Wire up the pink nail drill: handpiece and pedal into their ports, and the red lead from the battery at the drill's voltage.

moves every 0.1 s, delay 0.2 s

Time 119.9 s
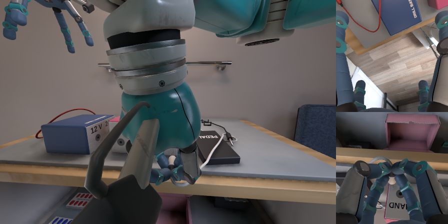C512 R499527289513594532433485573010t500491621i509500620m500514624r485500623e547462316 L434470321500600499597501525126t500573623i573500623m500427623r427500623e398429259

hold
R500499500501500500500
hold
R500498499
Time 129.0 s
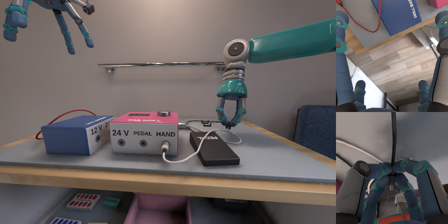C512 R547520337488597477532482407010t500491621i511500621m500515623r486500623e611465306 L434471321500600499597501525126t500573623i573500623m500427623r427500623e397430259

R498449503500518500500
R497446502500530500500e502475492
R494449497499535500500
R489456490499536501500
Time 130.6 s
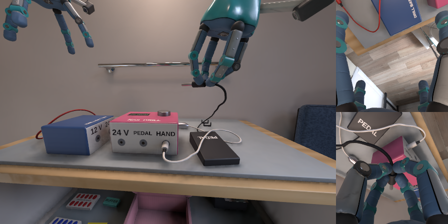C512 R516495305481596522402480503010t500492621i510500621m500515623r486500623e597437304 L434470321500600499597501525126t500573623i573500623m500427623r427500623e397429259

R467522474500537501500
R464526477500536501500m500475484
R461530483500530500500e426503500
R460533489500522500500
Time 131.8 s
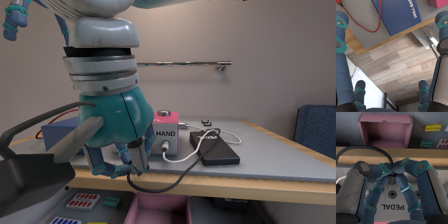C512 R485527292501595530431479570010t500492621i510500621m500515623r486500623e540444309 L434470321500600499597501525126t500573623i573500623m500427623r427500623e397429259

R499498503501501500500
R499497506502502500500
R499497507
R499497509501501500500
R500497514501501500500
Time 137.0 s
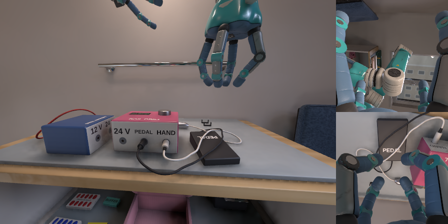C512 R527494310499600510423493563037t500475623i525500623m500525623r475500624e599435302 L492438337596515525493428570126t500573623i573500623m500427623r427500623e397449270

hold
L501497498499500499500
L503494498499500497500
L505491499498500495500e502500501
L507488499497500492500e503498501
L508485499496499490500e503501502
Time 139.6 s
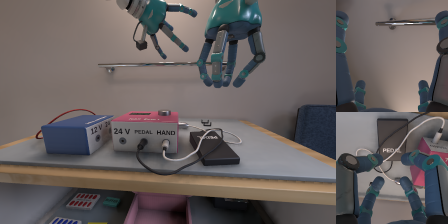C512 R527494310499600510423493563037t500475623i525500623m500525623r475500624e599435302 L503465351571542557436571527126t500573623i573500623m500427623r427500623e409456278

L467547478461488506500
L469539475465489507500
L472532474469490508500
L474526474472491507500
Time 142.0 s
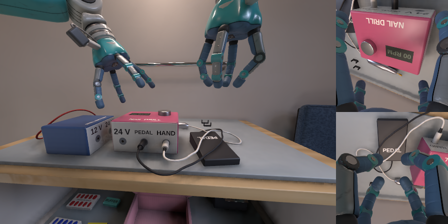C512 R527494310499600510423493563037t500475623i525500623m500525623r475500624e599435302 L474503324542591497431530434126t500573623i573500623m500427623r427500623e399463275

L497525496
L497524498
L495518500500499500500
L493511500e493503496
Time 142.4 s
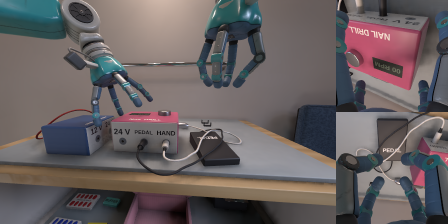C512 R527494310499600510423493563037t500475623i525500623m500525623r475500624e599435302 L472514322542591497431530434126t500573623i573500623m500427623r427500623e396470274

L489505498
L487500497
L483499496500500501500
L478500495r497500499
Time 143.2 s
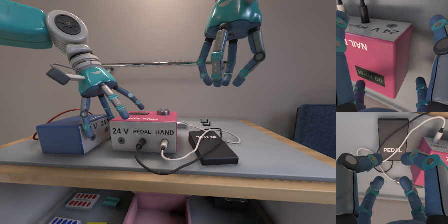C512 R527494310499600510423493563037t500475623i525500623m500525623r475500624e598435302 L465516321543590497430531436126t500567625i573500623m500427623r434500626e390470271

L468508493t500510495r486500493
L467509493t500511495r483500492
L466509494t500511495r480500491
L468507495r477500490
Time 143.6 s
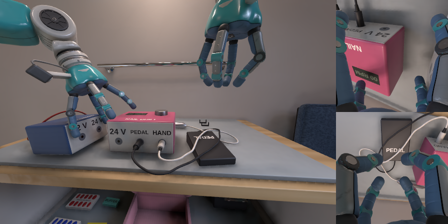C512 R527494310499600510423493563037t500475623i525500623m500525623r475500624e598435302 L459515318542591497428531438126t500569624i573500623m500427623r438500627e384470267

L468508494t500509496r475500489
L470508494497494500500t500499499i496500500m500504500r488500494
L481503495t500487501i488500500m500512500r503500497e491496491
L493496496t500486501i488500500m500512500r506500498e497495497
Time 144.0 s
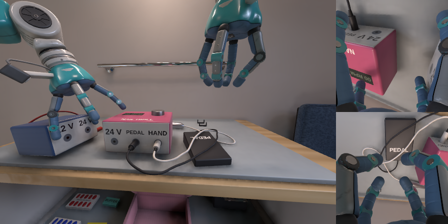C512 R527494310499600510423493563037t500475623i525500623m500525623r475500624e598435302 L452516316542591498428532438126t500575622i573500623m500427623r434500626e380470263

L499485497t500488501i489500500m500511500r506500498e500492499
L502476499499496500500t500492500i489500500m500511500r506500498
L504473502501498503500t500494500i489500500m500511500r509500499
L501478506503499507500t500495500i489500500m500511500r511500500
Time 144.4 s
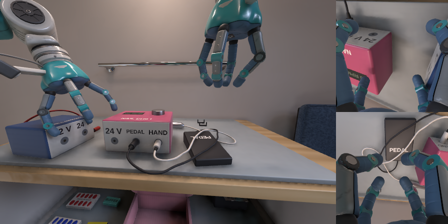C512 R527494310499600510423493563037t500475623i525500623m500525623r475500624e599435302 L451513315542591497430530435104t500559624i558500624m500442624r444500624e381467262

L497482513504500509500t500494500i489500500m500511500r512500500
L495488518505501511500t500492500i489500500m500511500r512500500
L494494521505501512500t500492500i488500500m500511500r512500500
L493497522506501512500t500491500i488500500m500512500r512500500
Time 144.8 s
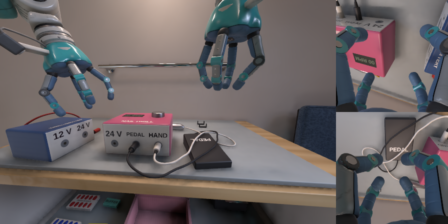C512 R527495310499600510423493563037t500475623i525500623m500525623r475500624e599435302 L450505320531595501427525436083t500551624i545500624m500455624r457500623e386461266

L493500522506501512500t500492500i488500500m500512500r512500500
L493501521505501512500t500489500i488500500m500512500r506500500
L493504521505501511500t500488500i494500500m500506500r506500500
L493507520505501509500t500487500i495500500m500505500
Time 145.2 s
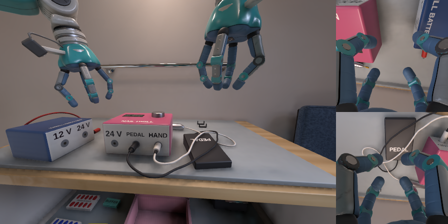C512 R527495310499600510423493563037t500475623i525500623m500525623r475500624e599435302 L447505330513599509423516439059t500541624i531500624m500468624r471500623e394458271

L494508518503500506500t500490497i485500495m500515495r514500495
L495508516t500474487i463500477m500538477r537500477
L497505509t500493498i492500497m500509497r508500497
Lt500504503i513500505m500487505r487500505
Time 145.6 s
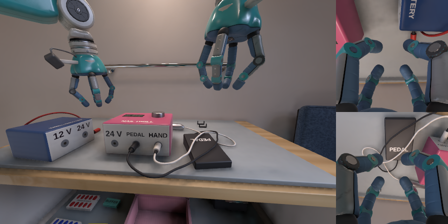C512 R527495310499600510423493563037t500475623i525500623m500525623r475500624e599435302 L443508339502599514420510440031t500525622i519500621m500481621r481500621e399459274

L500498499r482500509
hold
L500500500500500501500t500506501i509500502m500492502r492500502
L502508503496500504500m500494501r494500501
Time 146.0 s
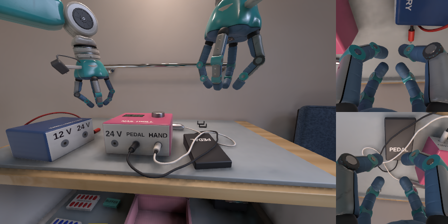C512 R527495310499600510423493563037t500475623i525500623m500525623r475500624e599435302 L443509341502599514420510440031t500523622i521500622m500479622r478500622e399459274

L505516506491499507500r495500500
L507521508488499509500
L506523507487499511500t500501500
L504522503489499509500i501500500
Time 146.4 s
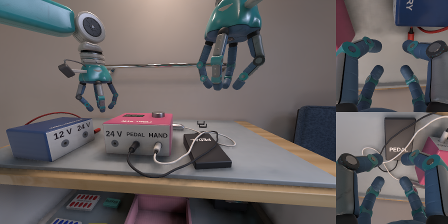C512 R527495310499600510423493563037t500475623i525500623m500525623r475500624e599435302 L444515342495600504421498439042t500528623i528500623m500472623r472500623e411463280

L503520500492499506500
L500512499
hold
L500498499500500501500
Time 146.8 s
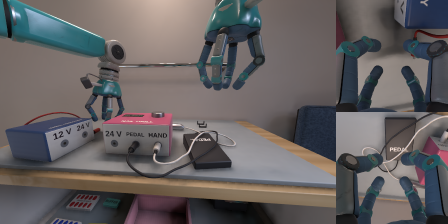C512 R527495310499600510423493563037t500475623i525500623m500525623r475500624e599435302 L445524343483598489423480440044t500529623i528500623m500472623r471500623e424468283

hold
hold
L500499495
L500499490
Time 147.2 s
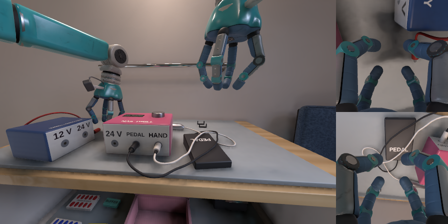C512 R527495310499600510423493563037t500475623i525500623m500525623r475500624e599435302 L445524343482598488423479440044t500529623i529500623m500472623r471500623e424468283

L499499488
L500498487
L500499486500500500500
L500499483
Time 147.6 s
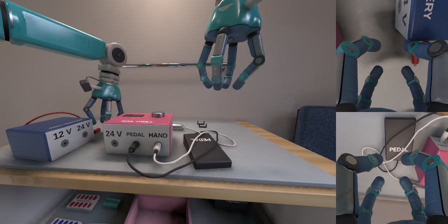C512 R527495310499600510423493563037t500475623i525500623m500525623r475500624e599435302 L445524340482598489423479440041t500526622i529500623m500472623r471500623e418467282

L500499482t500509503e485497496
L499500482t500513504e486496496
L497500482t500516504
L496500481t500519504
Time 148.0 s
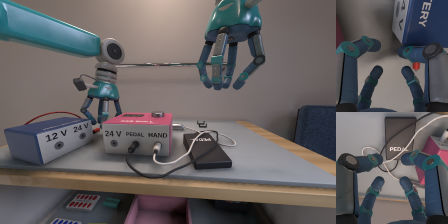C512 R527495310499600510423493563037t500475623i525500623m500525623r475500624e599435302 L445523335482598490422480441033t500518620i529500623m500472623r471500623e413465281

L495501482t500521505
L494501483t500523505
L493502483t500525505
L492501485t500527505
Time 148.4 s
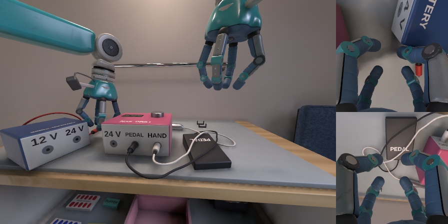C512 R527495310499600510423493563037t500475623i525500623m500525623r475500624e598435302 L446524330482598489422480441033t500518620i529500623m500472623r471500623e409465279

L491500497t500529504
L489497509501499499500t500515504i496500500m500504500r504500500
L485489517506499496500t500494499i489500496m500512496r511500496
L483482520511499492500t500472489i470500484m500531484r530500484
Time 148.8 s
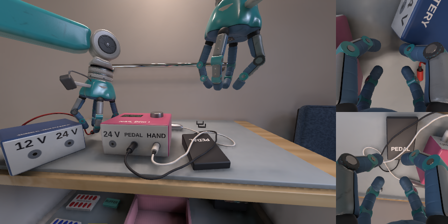C512 R527495310499600510423493563037t500475623i525500623m500525623r475500624e599435302 L446523329482598489423479440044t500529623i529500623m500472623r471500623e408464279

L481484519515498490500t500459474i457500465m500543464r543500465
L478493517515498490500t500505502i509500504m500490504r492500504
L478503514513499491500e472503486
L482508510510499493500t500517508r481500510e477506487
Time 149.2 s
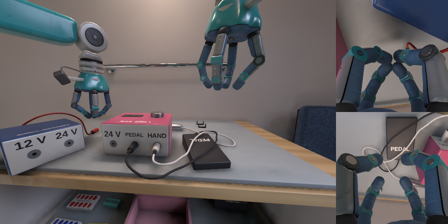C512 R527495310499600510423493563037t500475623i525500623m500525623r475500624e599435302 L438518337493600506423499436000t500506614i506500613m500495613r494500613e398464274

L490505505506499497500r490500504
hold
L500499500
hold
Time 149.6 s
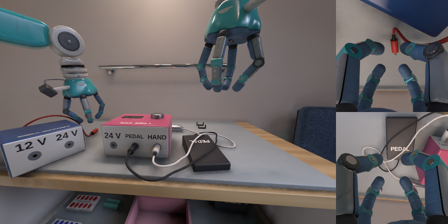C512 R527496310499600510423493563037t500475623i525500623m500525623r475500624e599435302 L432522342501598518424513436035t500524623i524500623m500476623r476500623e392466271

hold
L502501505500498503500
L504503511501495507500
L504507510501493509500
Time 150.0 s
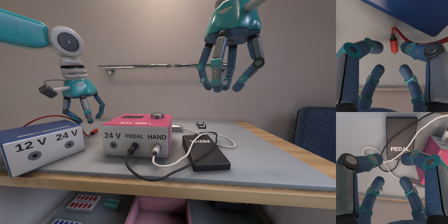C512 R527496310499600510423493563037t500475623i525500623m500525623r475500624e599435302 L432522342500598518424512436036t500525623i525500623m500475623r475500623e393466272

L503511506501493509500
L502513501501494509500
L502512498502495508500
L501507498501497505500
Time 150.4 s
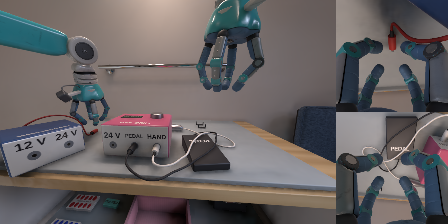C512 R527496310499600510423493563037t500475623i525500623m500525623r475500624e599435302 L433525346488598518429504430036t500525623i525500623m500475623r475500623e400467275

hold
hold
hold
L506492498
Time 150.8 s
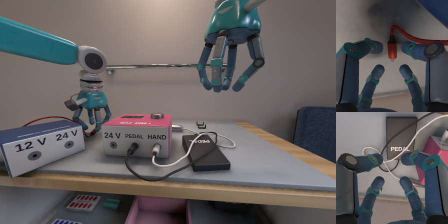C512 R527496310499600510423493563037t500475623i525500623m500525623r475500624e599435302 L433529345479596519432499426037t500525623i525500623m500475623r475500623e402468277

L510486497498499499500
L509484492495499499500
L505486486492498498500
L501489483492498498500
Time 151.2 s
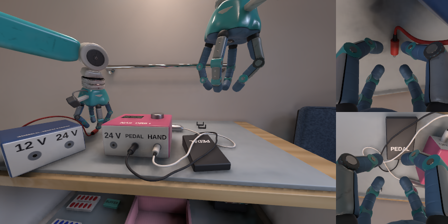C512 R527496310499600510423493563037t500475623i525500623m500525623r475500624e599435302 L436526345480597516433498426037t500525623i525500623m500475623r475500623e404466278

L499492483493499498500
L499496489496499499500
L500498496
hold
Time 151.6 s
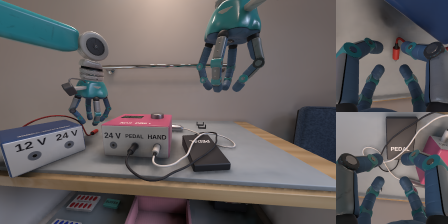C512 R527496310499600510423493563037t500475623i525500623m500525623r475500624e599435302 L436522338482598505435492425037t500525623i525500623m500475623r475500623e403464277

hold
L496506501497499503500t500495498i495500498m500506498r506500498
L493513503494498507500t500482492i476500489m500524488r524500488
L493517505494498508500t500494498i492500497m500509497r509500497
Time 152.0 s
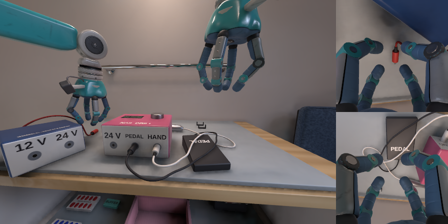C512 R527496310499600510423493563037t500475623i525500623m500525623r475500624e599435302 L436523338480598503436489424035t500524623i524500622m500476623r476500623e404465277

L493515505497499507500t500484492i477500487m500523487r523500487
L495513505503501504500t500509504i512500506m500488506r488500506
L498510505509503501500t500510505i513500507e491500497
L500507504512503499500
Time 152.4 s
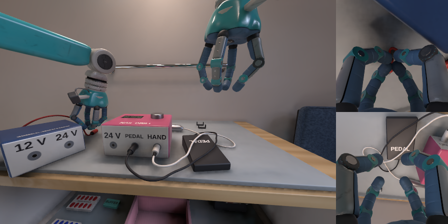C512 R527496310499600510423493563037t500475623i525500623m500525623r475500624e599435302 L433530340471596497438479424004t500510617i507500615m500493616r494500616e410468280

L501503503512502498500
L501501501507501498500
Lt500501500
Li501500500
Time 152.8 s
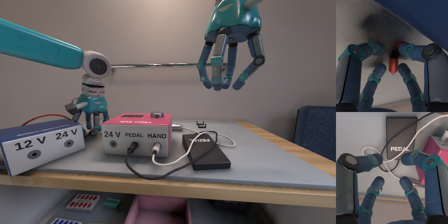C512 R527495310499600510423493563037t500475623i525500623m500525623r475500624e599435302 L433532342473595514435493424030t500522623i521500623m500478623r479500623e404468278

L500498499
hold
hold
hold
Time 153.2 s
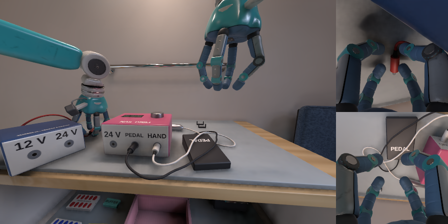C512 R527495310499600510423493563037t500475623i525500623m500525623r475500624e599435302 L433532342473595514435493424031t500522623i522500623m500478623r478500623e404468278

hold
L498500500503503497500t500498499i496500499m500503499r503500499
L495502501504505495500t500492497i488500495m500511496r511500496
L495504500503504496500t500497499i495500498m500504499r505500499
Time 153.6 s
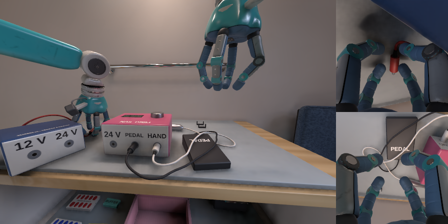C512 R527495310499600510423493563037t500475623i525500623m500525623r475500624e599435302 L432532342475596516434495425030t500522623i522500623m500478623r479500623e402468277

L498505499t500494498i490500496m500510496r510500496
L500503499t500493497i490500496m500511495r511500495
L500502499t500494498i492500497m500509496r509500496
L500502499t500495499i494500498m500510496r511500495
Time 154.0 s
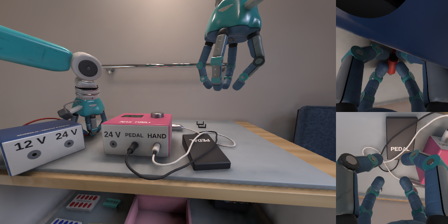C512 R527495310499600510423493563037t500475623i525500623m500525623r475500624e599435302 L431534343479596519431500428016t500514620i510500619m500485621r484500621e399469275

L500502499t500496498i495500498m500512495r513500494
L500503499t500495498i493500497m500513494r515500494
L500504499t500494497i492500495m500515492r516500492
L500505499t500493497i491500495m500516492r518500491
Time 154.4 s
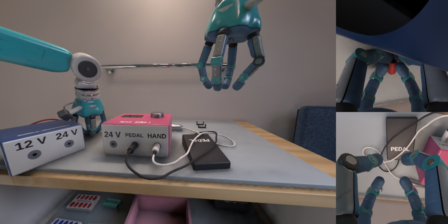C512 R527495310499600510423493563037t500475623i525500623m500525623r475500624e599435302 L431534343479596520431500428013t500512620i508500618m500485621r484500621e399469276

Lt500492496i490500494m500518491r519500490
L499505499t500492496i489500493m500518490r520500489
L500504499t500491495i487500492m500520488r521500488
L501500499
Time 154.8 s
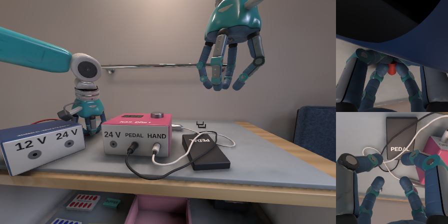C512 R527495310499600510423493563037t500475623i525500623m500525623r475500624e599435302 L431535343479596520431500428011t500511619i507500618m500486621r485500621e399470276

L502495500
L503489501
L503484502t500495498i493500496m500514493r515500492
L503483503
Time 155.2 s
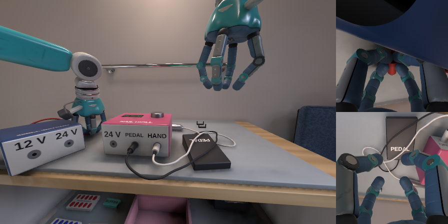C512 R527495310499600510423493563037t500475623i525500623m500525623r475500624e599435302 L432533343479596519431500428011t500510619i507500619m500486621r485500622e399469276

L503486504
L502491502i492500495r516500492
Lt500494497
Lm500515492
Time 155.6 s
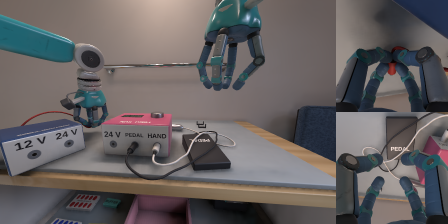C512 R527495310499600510423493563037t500475623i525500623m500525623r475500624e599435302 L433528345479596519431500428012t500510620i508500619m500486622r485500622e401466276

hold
hold
L506492497499500500500
L512484493
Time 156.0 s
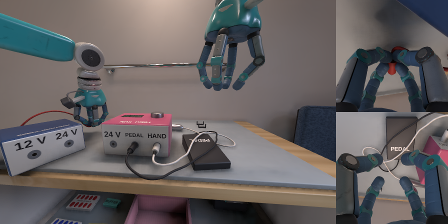C512 R527495310499600510423493563037t500475623i525500623m500525623r475500624e599435302 L433527345479596519431500428011t500510620i508500619m500486622r485500622e401466276

L517478486499500499500e501485499
L517476478498500498500e498482496
L517476470499500498500
L517478464500500497500
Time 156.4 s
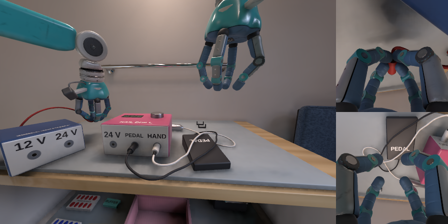C512 R527495310499600510423493563037t500475623i525500623m500525623r475500624e599435302 L439519339481597517431499428011t500510620i508500619m500486622r485500622e401460276

L516481460500500496500
L515487459500500496500t500493496i490500494m500516491r518500491
L514496458500500496500
L514504458500500496500t500494497i491500495m500515492r516500492
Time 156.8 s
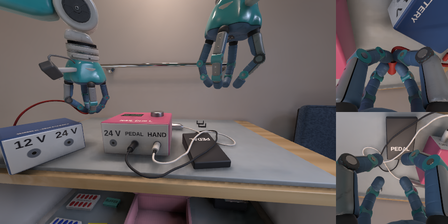C512 R527494310499600510423493563037t500475623i525500623m500525623r475500624e599435302 L447511322486597518431503428011t500510620i508500619m500486622r485500622e395455271

L513510458500500496500t500495498i490500494m500516491r518500491
L513514460501500496500t500496498i491500494m500515492r517500491e491503495
L516519465501502496500m500516492
L520521470500503496500t500495498i490500494
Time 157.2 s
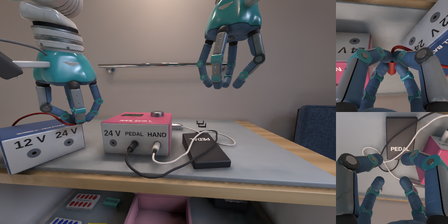C512 R527494310499600510423493563037t500475623i525500623m500525623r475500624e599435302 L453515304492598519431508428010t500508619i508500620m500486622r485500622e390456268

L523521480500504496500
L523518491501506496500
L520514498501506497500
L515510502500504498500
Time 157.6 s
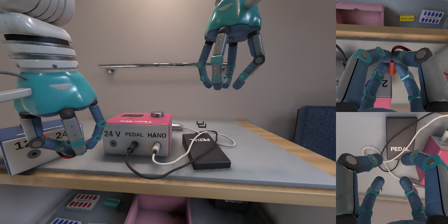C512 R527495310499600510423493563037t500475623i525500623m500525623r475500624e599435302 L463525296499598521427513433009t500508620i508500620m500486622r485500623e393461271

L508505502500502499500
hold
hold
hold
